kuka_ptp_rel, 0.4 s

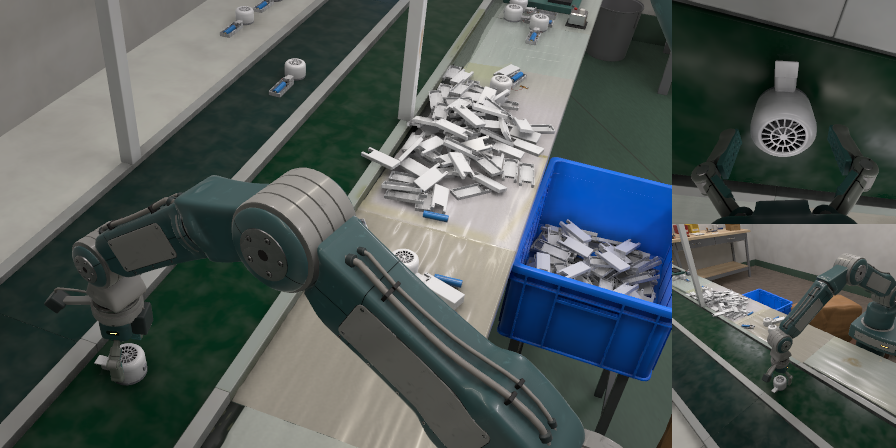R joints 13 56 71 0 52 152, 636 -143 31, 0 -1 -100, 27 -96 1, 70. Base. Camera 102 444 868, 28 -74 -61, -93 -38 4

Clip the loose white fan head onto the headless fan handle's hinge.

PTP_REL {A1 -0.02, A2 0.42, A3 -0.26, A4 -0.03, A5 -0.13, A6 0.06}
